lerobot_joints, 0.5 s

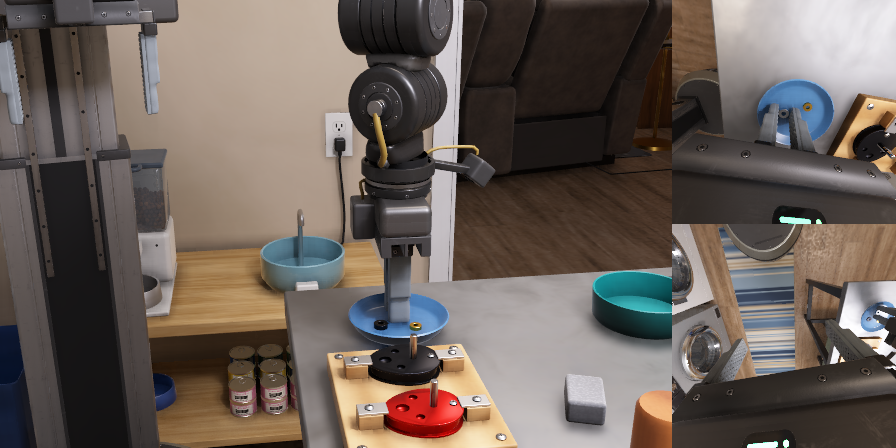R joints 127 -15 -132 97 -34 31 -157, 453 41 223, 1 0 -100, 0 100 0, 110. L joints 87 33 -118 80 -61 2 35, 550 318 17, 1 0 -100, 97 -24 0, 17. Torso joints 814. Camera 1231 35 372, -89 29 -34, 31 95 -1
{"right_j1.pos": 127.2, "right_j2.pos": -14.6, "right_j3.pos": -132.4, "right_j4.pos": 96.8, "right_j5.pos": -34.1, "right_j6.pos": 30.7, "right_j7.pos": -157.3, "right_grip.pos": 100, "left_j1.pos": 86.8, "left_j2.pos": 32.9, "left_j3.pos": -117.7, "left_j4.pos": 80.4, "left_j5.pos": -61.0, "left_j6.pos": 2.3, "left_j7.pos": 34.8, "left_grip.pos": 15, "t1.pos": 813.5}

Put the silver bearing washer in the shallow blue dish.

{"right_j1.pos": 127.2, "right_j2.pos": -14.6, "right_j3.pos": -132.4, "right_j4.pos": 96.8, "right_j5.pos": -34.1, "right_j6.pos": 30.7, "right_j7.pos": -157.2, "right_grip.pos": 100, "left_j1.pos": 89.0, "left_j2.pos": 33.7, "left_j3.pos": -116.9, "left_j4.pos": 82.5, "left_j5.pos": -63.2, "left_j6.pos": 2.9, "left_j7.pos": 35.7, "left_grip.pos": 18, "t1.pos": 813.6}
